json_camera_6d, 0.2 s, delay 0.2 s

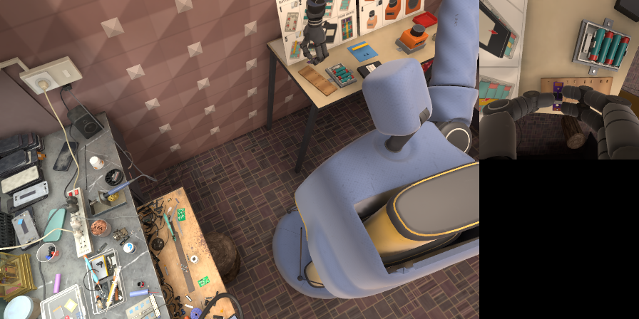R 346 -471 1331, 15 59 80, 55 62 -56, 9, tips 0 -19 159, 15 13 160, -15 13 160. Base. Camera 1849, -6 -47 -88
{"arm": {"position": [0.346, -0.471, 1.331], "rotation": [0.823, -0.522, 0.225, 0.547, 0.621, -0.562], "gripper": 0.009, "thumb": [0.000, -0.019, 0.159], "index": [0.015, 0.013, 0.160], "middle": [-0.015, 0.013, 0.160]}, "base": [0.000, 0.000, 0.000]}

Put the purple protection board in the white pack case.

{"arm": {"position": [0.346, -0.471, 1.331], "rotation": [0.823, -0.523, 0.223, 0.547, 0.620, -0.563], "gripper": 0.000, "thumb": [0.000, -0.013, 0.156], "index": [0.015, 0.009, 0.158], "middle": [-0.015, 0.009, 0.158]}, "base": [-0.004, -0.005, -0.115]}
